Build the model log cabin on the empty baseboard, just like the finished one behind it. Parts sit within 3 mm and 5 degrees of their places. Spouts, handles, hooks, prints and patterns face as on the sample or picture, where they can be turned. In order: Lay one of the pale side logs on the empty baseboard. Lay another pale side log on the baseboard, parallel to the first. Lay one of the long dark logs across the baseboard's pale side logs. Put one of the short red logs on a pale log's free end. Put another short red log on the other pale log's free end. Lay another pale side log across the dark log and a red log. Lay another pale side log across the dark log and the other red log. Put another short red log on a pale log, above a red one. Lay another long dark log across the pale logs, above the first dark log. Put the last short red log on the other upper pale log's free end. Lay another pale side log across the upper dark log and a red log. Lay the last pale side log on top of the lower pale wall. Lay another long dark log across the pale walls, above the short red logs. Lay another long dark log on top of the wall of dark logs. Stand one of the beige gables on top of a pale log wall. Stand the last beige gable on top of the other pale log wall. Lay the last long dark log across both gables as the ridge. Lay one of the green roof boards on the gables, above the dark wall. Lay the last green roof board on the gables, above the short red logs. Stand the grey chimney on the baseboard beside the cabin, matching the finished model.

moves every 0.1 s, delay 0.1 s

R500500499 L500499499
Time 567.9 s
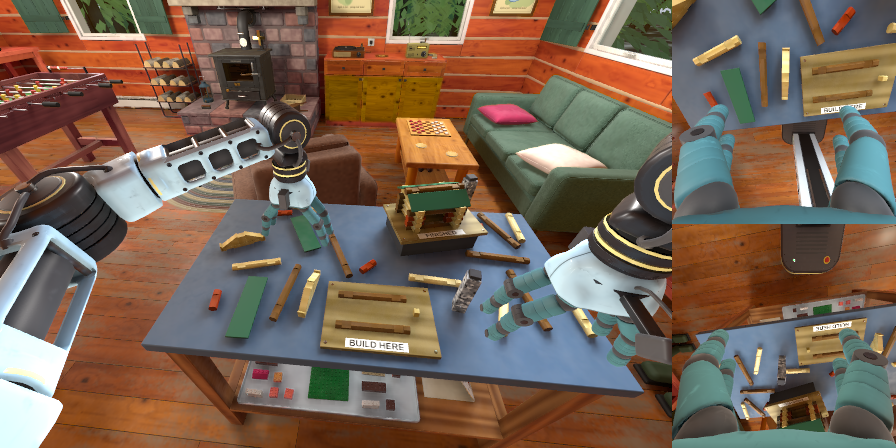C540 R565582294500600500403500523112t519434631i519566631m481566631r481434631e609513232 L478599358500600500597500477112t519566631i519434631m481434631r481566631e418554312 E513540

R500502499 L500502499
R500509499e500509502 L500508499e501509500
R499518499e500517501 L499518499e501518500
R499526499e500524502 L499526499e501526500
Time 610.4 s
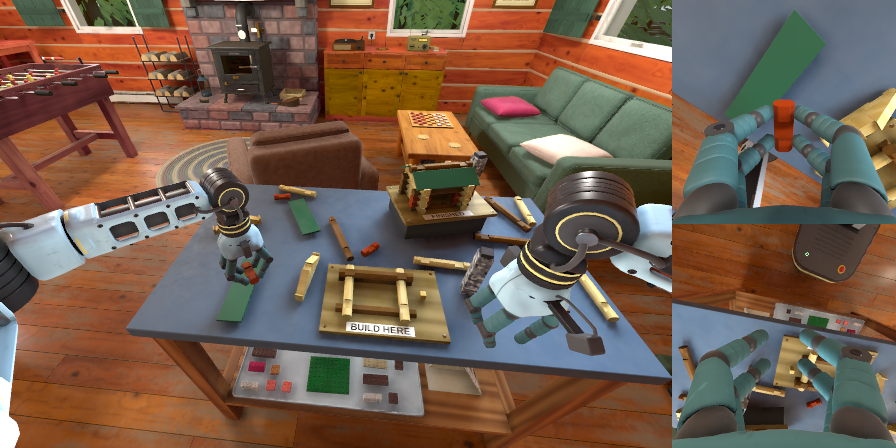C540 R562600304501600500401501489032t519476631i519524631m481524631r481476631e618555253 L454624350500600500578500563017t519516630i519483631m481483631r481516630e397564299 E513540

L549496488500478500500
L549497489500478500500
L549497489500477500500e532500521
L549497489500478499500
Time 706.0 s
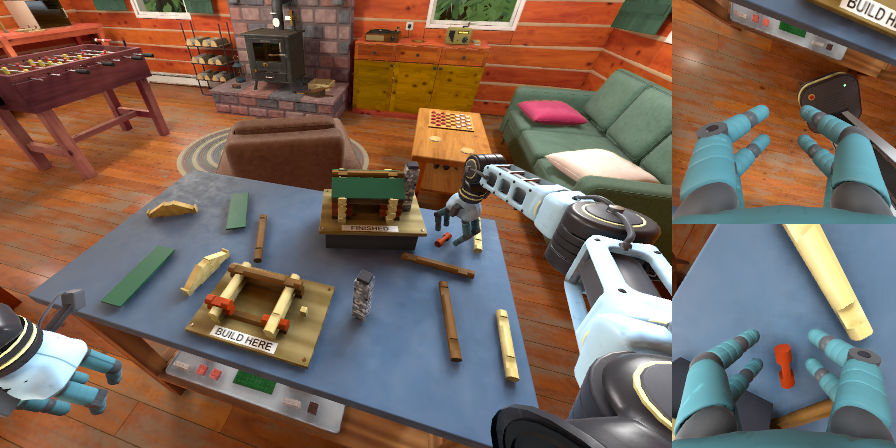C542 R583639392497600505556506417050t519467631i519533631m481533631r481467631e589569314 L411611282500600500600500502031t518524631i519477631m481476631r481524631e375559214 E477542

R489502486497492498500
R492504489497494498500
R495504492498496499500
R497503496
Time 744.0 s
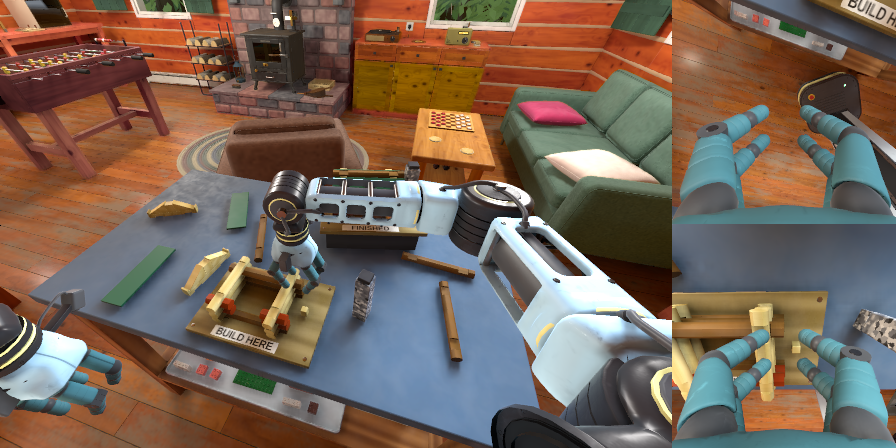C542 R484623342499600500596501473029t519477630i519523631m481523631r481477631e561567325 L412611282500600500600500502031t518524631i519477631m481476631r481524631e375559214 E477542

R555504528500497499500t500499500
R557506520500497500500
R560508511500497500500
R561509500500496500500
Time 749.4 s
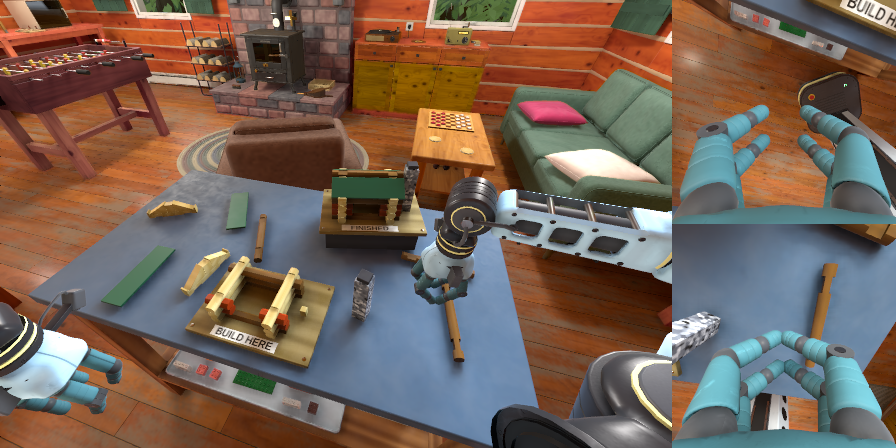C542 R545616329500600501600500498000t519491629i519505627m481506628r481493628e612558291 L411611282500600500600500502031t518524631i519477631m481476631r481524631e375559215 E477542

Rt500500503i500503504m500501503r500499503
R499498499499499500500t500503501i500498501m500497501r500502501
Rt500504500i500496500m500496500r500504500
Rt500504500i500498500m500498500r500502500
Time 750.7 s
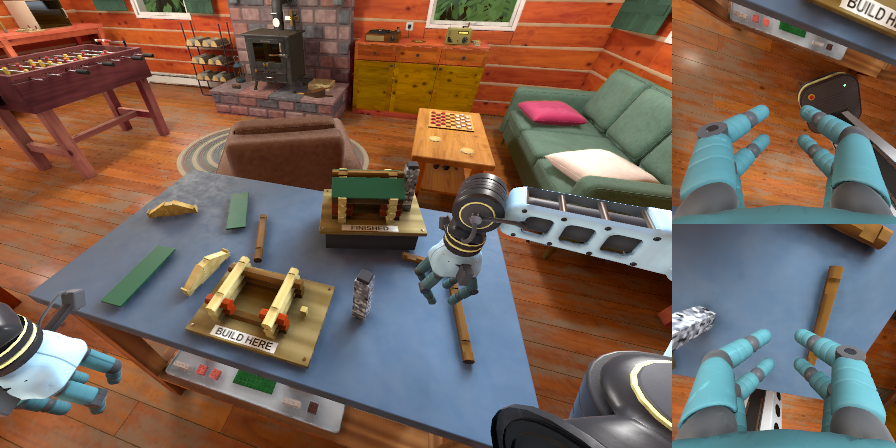C542 R555620329500600500600500495028t519477631i519522631m481522631r481478631e616555281 L411611282500600500600500502031t518524631i519477631m481476631r481524631e375559215 E477542

R539522498500507499500
R529521498500505499500
R518519498500503499500
R509513499
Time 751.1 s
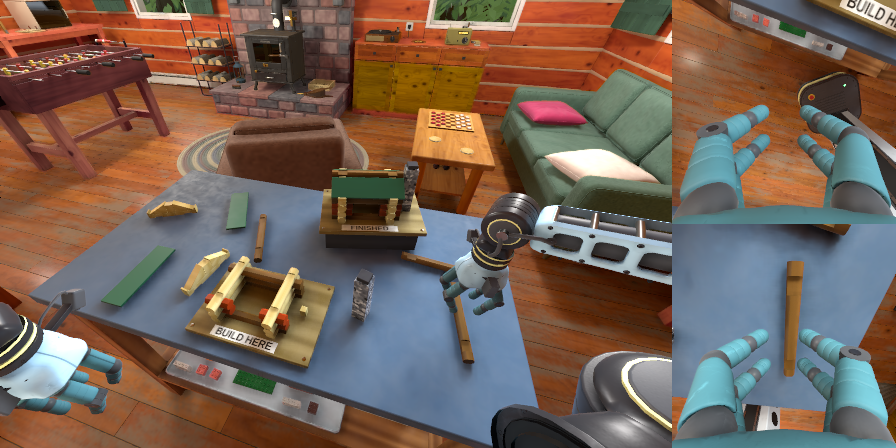C542 R568628328500600499599500488031t519476631i519523631m481523631r481476631e618552275 L411611282500600500600500502031t518524631i519477631m481476631r481524631e375559215 E477542

R503507499
R500502499501500500500
hold
R500499499
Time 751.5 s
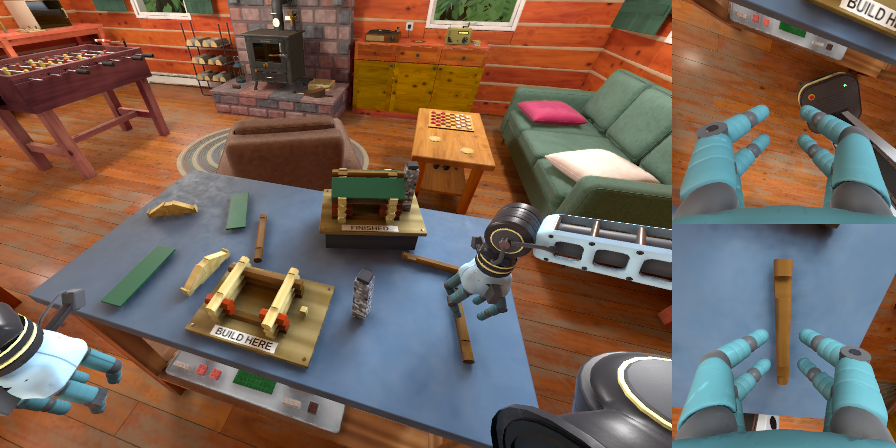C542 R569631328500600500599500487031t519476631i519523631m481523631r481476631e618552275 L411611282500600500600500502031t518524631i519477631m481476631r481524631e375559215 E477542

hold
R500506499
R500515499500501500500
R500522499
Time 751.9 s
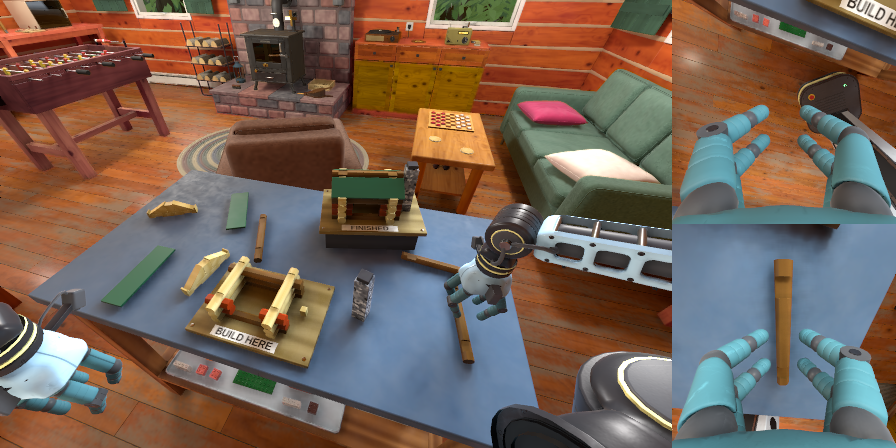C542 R569632328500600500599500487031t519476631i519523631m481523631r481476631e618552275 L411611282500600500600500502031t518524631i519477631m481476631r481524631e375559215 E477542

R500523499
R500519499
R500514499
R500508499
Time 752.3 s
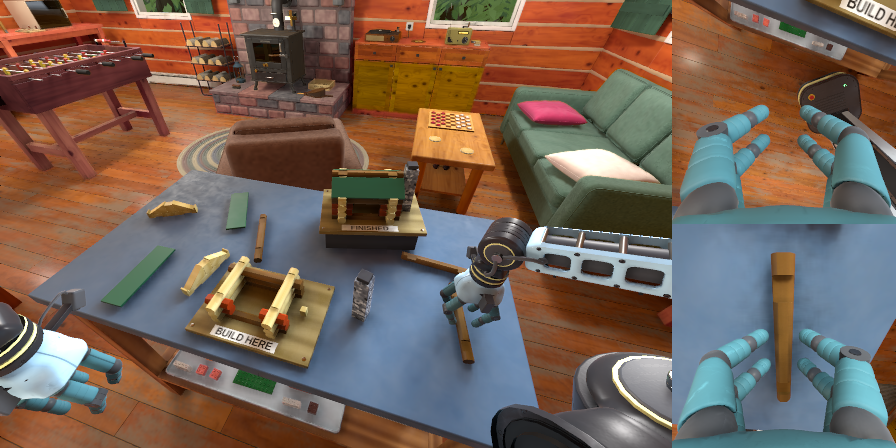C542 R569640328500600500599500486031t519476631i519523631m481523631r481476631e617553278 L411611282500600500600500502031t518524631i519477631m481476631r481524631e375559215 E477542

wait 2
R500500499
hold
Rt500503500i500497500m500498500r500503500
R500500499t500506500i500495500m500495500r500505500
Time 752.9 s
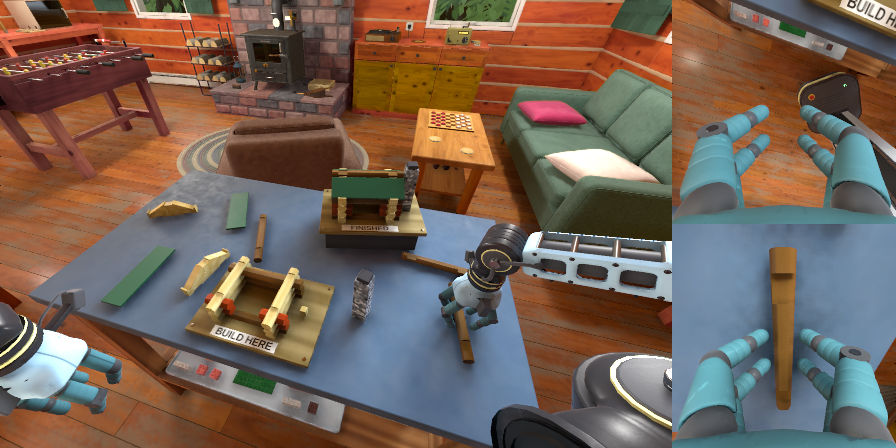C542 R569641328500600500599500486031t519477631i519523631m481523631r481476631e617554279 L411611282500600500600500502031t518524631i519477631m481476631r481524631e375559215 E477542

Ri500495500r500505500
R500501499t500506500i500495500m500495500r500505500
Rt500506500i500495500m500495500r500505500
R500500499t500503500i500495500m500495500r500505500
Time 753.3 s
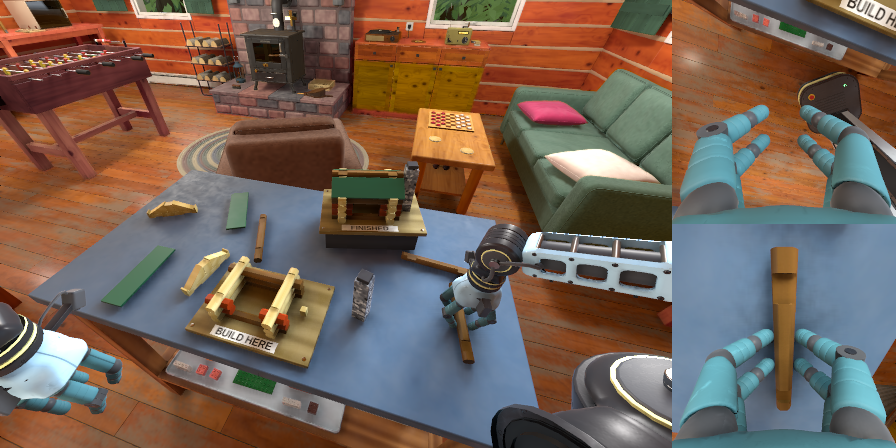C542 R569642328500600500599500486019t519483632i519518631m481518631r481482631e617554279 L411611282500600500600500502031t518524631i519477631m481476631r481524631e375559215 E477542

Rt500503499i500497499m500498499r500503499
R500499499t500506497i500491496m500492497r500508497
R500498499t500511495i500485493m500486494r500514494
R499492500t500512495i500482492m500483493r500516493
R496485500t500511496i500483493
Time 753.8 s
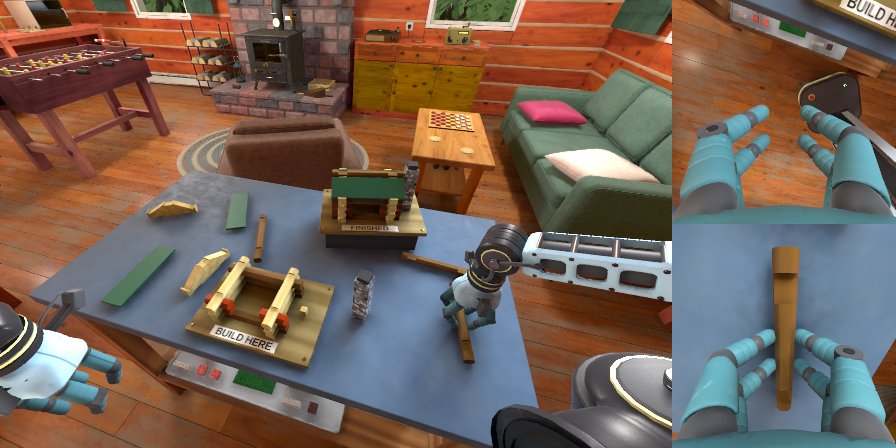C542 R569641328500600500599500486016t519485631i519517631m481517631r481484631e617553278 L411611282500600500600500502031t518524631i519477631m481476631r481524631e375559215 E477542

R487477501
R477470503
R466464506
R457459507500499500500
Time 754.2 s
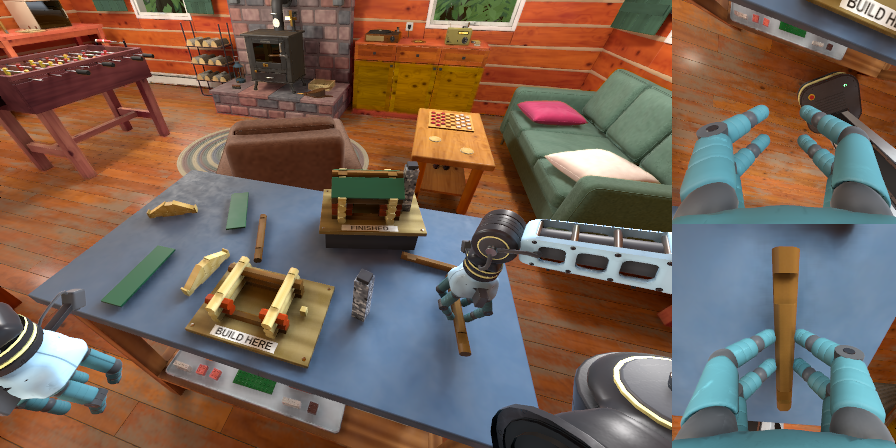C542 R562631329500600500599500486016t519485631i519517631m481517631r481484631e617554281 L411611282500600500600500502031t518524631i519477631m481476631r481524631e375559215 E477542

R452457507500496500500
R451456506500492501500
R452457504500486501500
R453459502500482500500
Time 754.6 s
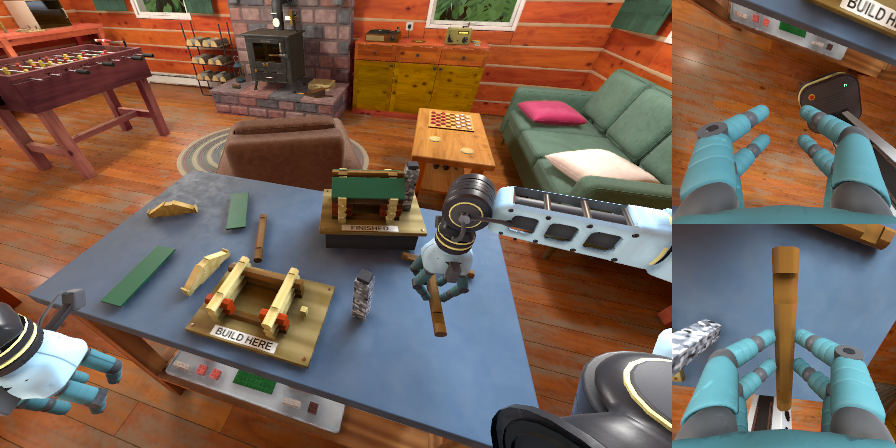C542 R545616332500600500600500495016t519485631i519517631m481517631r481484631e611559293 L411611282500600500600500502031t518524631i519477631m481476631r481524631e375559215 E477542

R455463500500479500500e471505540
R457469499500477500500e470503537
R458476498499477500500e467500535
R458483497500477500500
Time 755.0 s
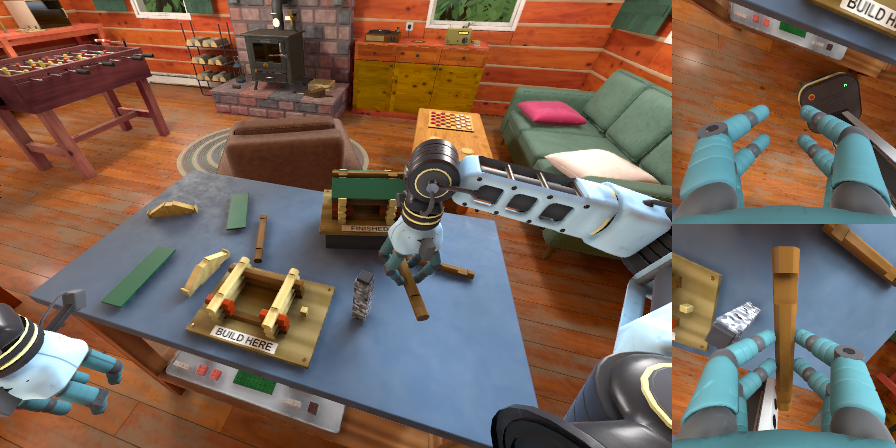C542 R529604332500600500598500522016t519485631i519517631m481517631r481484631e600561307 L411611282500600500600500502031t518524631i519477631m481476631r481524631e375559215 E477542

R457488496500477501500
R457494495500477501500
R456498495500477501500
R455502494500478500500
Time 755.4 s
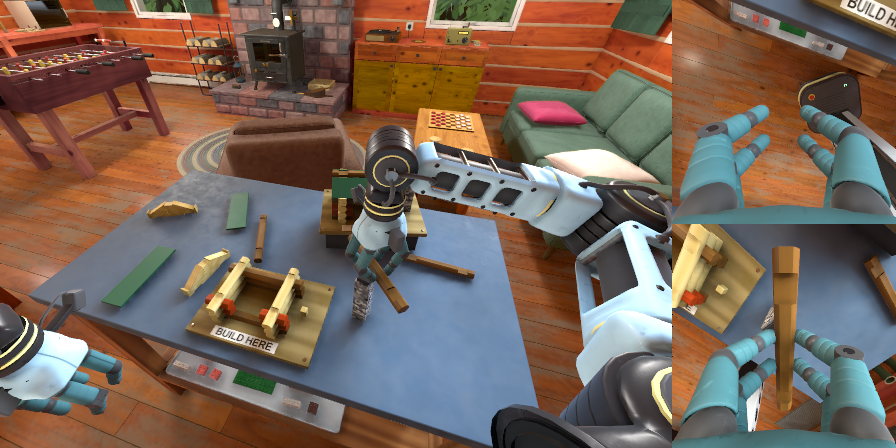C542 R513601331500600500587500549016t519485631i519517631m481517631r481484631e587562317 L411611282500600500600500502031t518524631i519477631m481476631r481524631e375559215 E477542

R453505494500478500500
R451507495500478501500
R449510495500477501500
R448513496501477501500
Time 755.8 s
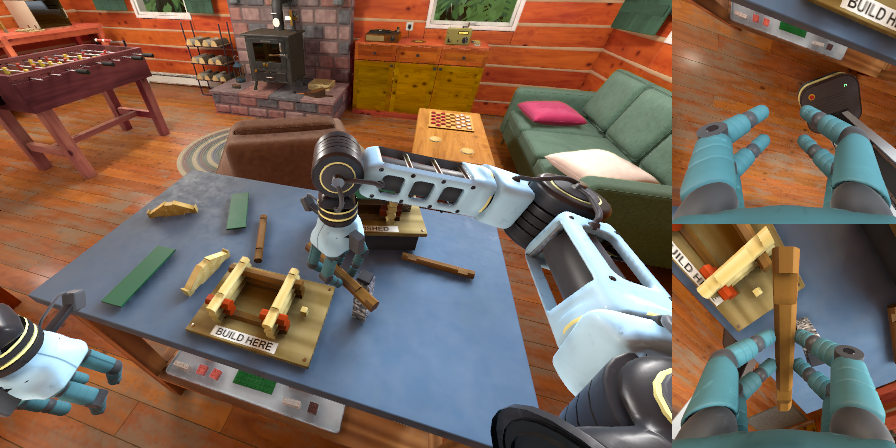C542 R496604329501600499570500571016t519485631i519517631m481517631r481484631e570564324 L411611282500600500600500502031t518524631i519477631m481476631r481524631e375559214 E477542

R446517496501477501500
R443520497501478501500
R441522497500478501500
R440523498500479501500
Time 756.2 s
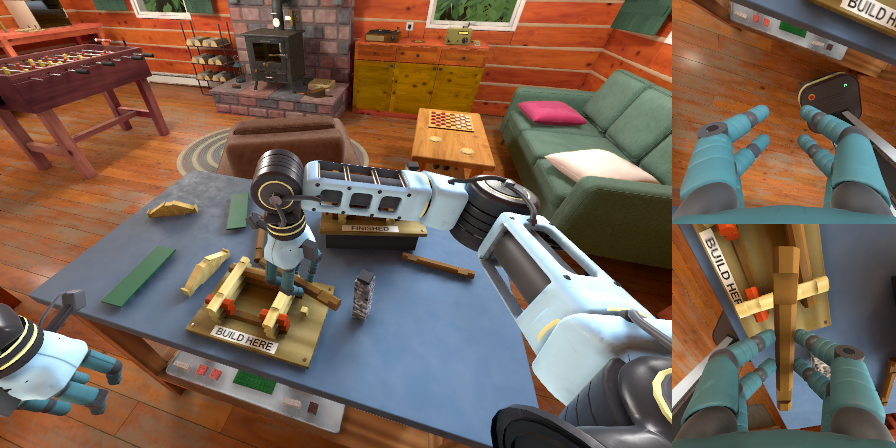C542 R475611328501600499547500588016t519485631i519517631m481517631r481484631e550566326 L412611282500600500600500502031t518524631i519477631m481476631r481524631e375559214 E477542

R443520498501481502500
R446515497501484502500
R457510497501490502500
R470507498
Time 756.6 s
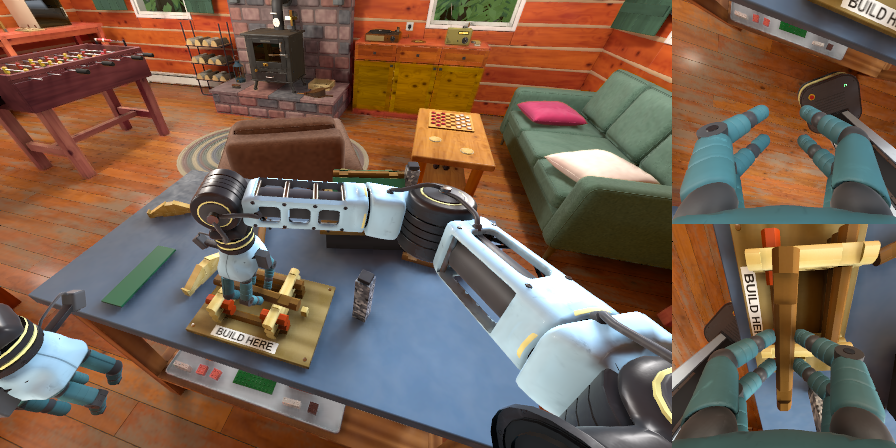C542 R456617327501600499528500596016t519485631i519517631m481517631r481484631e532567322 L412611282500600500600500502031t518524631i519477631m481476631r481524631e375559214 E477542

R485505499
R495503500
hold
hold
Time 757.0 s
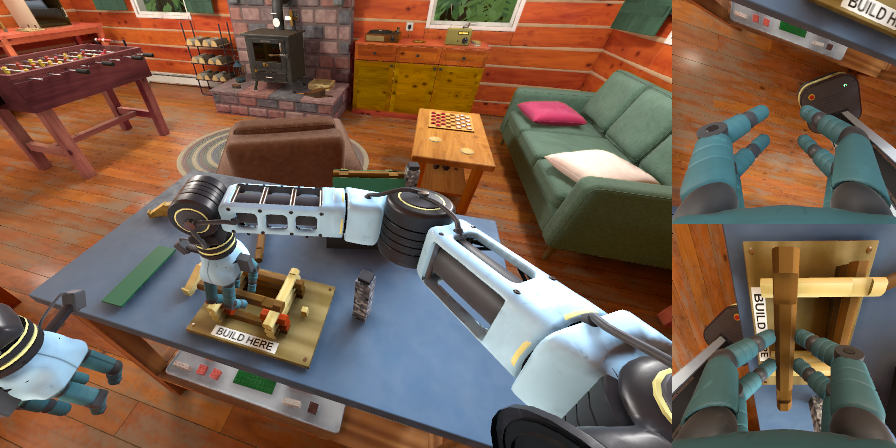C542 R451618327500600500528500596016t519485631i519517631m481517631r481484631e528567321 L412611282500600500600500502031t518524631i519477631m481476631r481524631e375559215 E477542

R501499500
hold
R501503500500499500500
R502509499500498500500
R502513499
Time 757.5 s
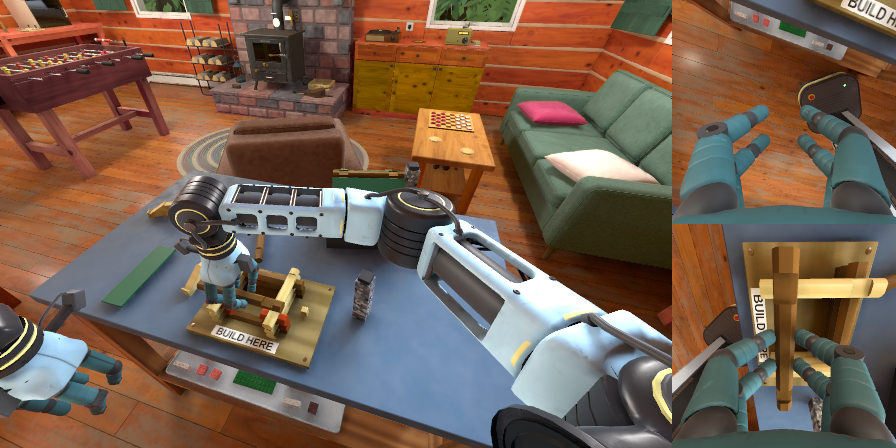C542 R451620327500600500527500596016t519485631i519517631m481517631r481484631e528568321 L412611282500600500600500502031t518524631i519477631m481476631r481524631e375559214 E477542

R502514499
R502513499
R501511499
R501509500
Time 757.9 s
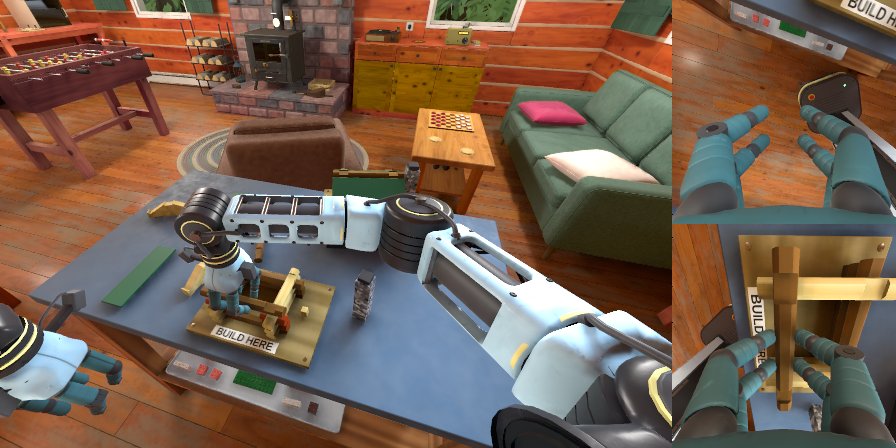C542 R451625327500600500526500597016t519485631i519517631m481517631r481484631e528570320 L412611282500600500600500502031t518524631i519477631m481476631r481524631e375559214 E477542

R501506500
R501504500
R501501499
hold
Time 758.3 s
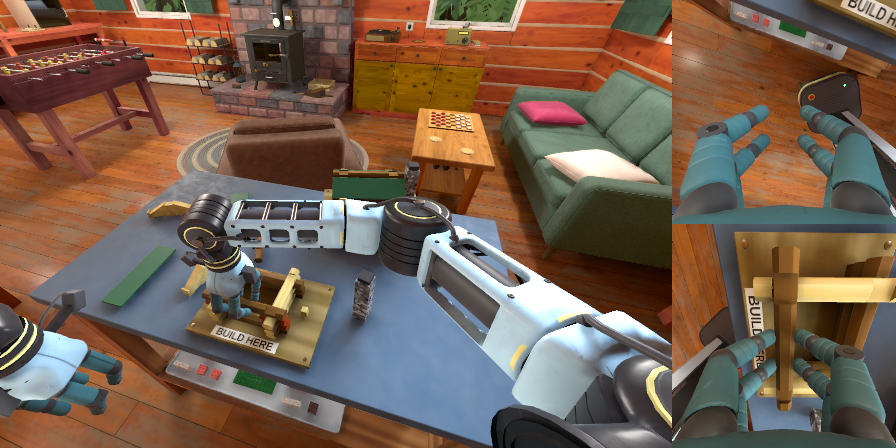C542 R451627327500600500526500597016t519485631i519517631m481517631r481484631e528571320 L412611282500600500600500502031t518524631i519477631m481476631r481524631e375559214 E477542

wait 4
R503499500
hold
hold
hold
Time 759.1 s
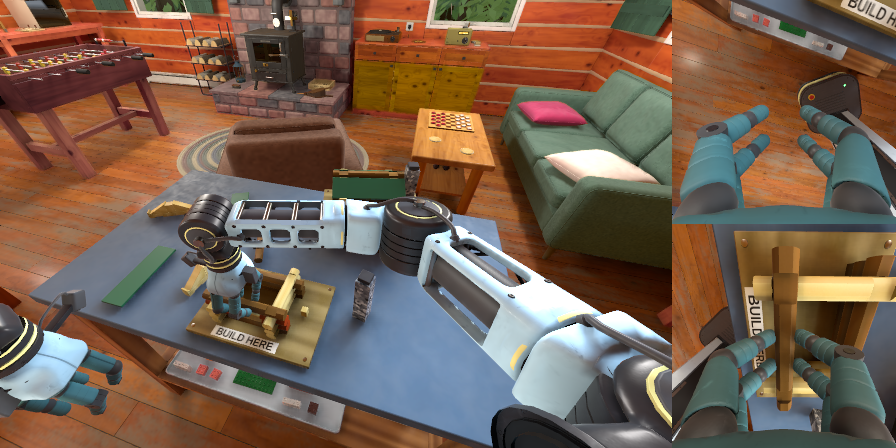C542 R452626327500600500526500597016t519485631i519517631m481517631r481484631e528571320 L412611282500600500600500502031t518524631i519477631m481476631r481524631e375559214 E477542

Rt500509497i500484494m500485494r500513495
R501501499t500504499i500493498m500493498r500506498
Rt500499500i500501500m500501500r500499500
Rt500498500i500503500m500503500r500497500
R502498500t500496500i500504500m500505500r500496500
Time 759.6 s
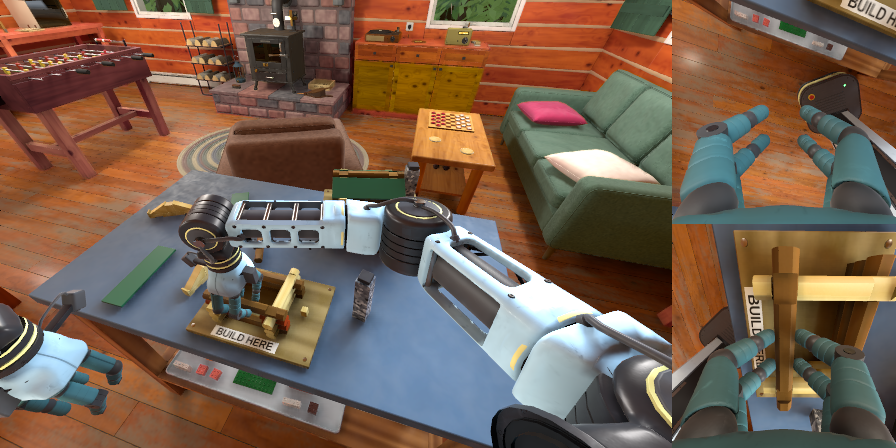C542 R451627327500600500526500597019t519483631i519519631m481518631r481483631e528571320 L412611282500600500600500502031t518524631i519477631m481476631r481524631e375559215 E477542

R502496500t500493500i500506500m500506500r500494500
R505490502
R511485504i500502500m500502500
R524485510
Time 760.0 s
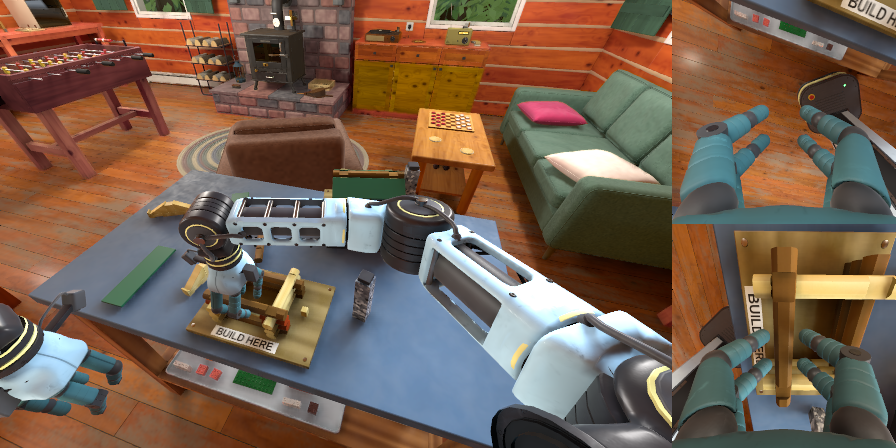C542 R453624328500600500526500597031t519477631i519524631m481524631r481477631e530570321 L412611282500600500600500502031t518524631i519477631m481476631r481524631e375559214 E477542

R536488516
R547493524
R552495528
R554498532500502499500
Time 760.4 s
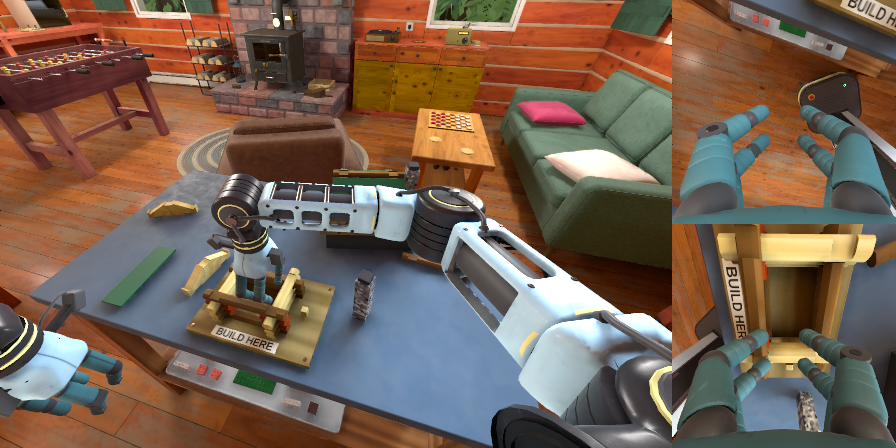C542 R467621336499600500526500597031t519476631i519524631m481524631r481477631e544569325 L412611282500600500600500502031t518524631i519477631m481476631r481524631e375559214 E477542

R553500533
R554504531500503499500
R556507528
R558509524500502500500
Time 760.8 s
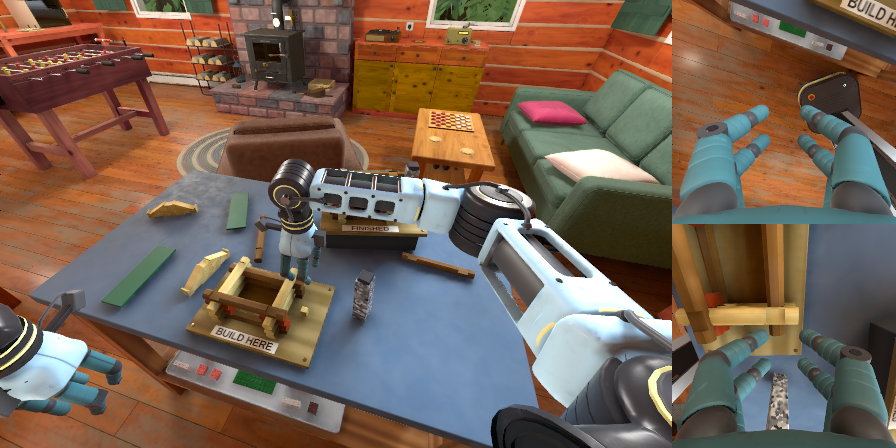C542 R487622347500600500529500596031t519476631i519524631m481524631r481477631e560568325 L412611282500600500600500502031t518524631i519477631m481476631r481524631e375559214 E477542

R559509522500502500500
R559510521
R559510519500502499500
R560510517
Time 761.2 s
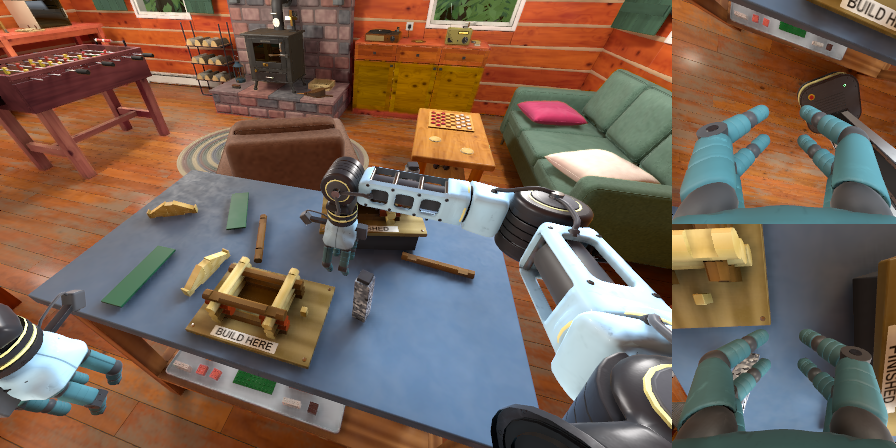C542 R508626355499600500531500595031t519476631i519524631m481524631r481477631e576569321 L411611282500600500600500502031t518524631i519477631m481476631r481524631e375559214 E477542

R560509515
R561508512500501500500
R562507510500502500500
R562506506
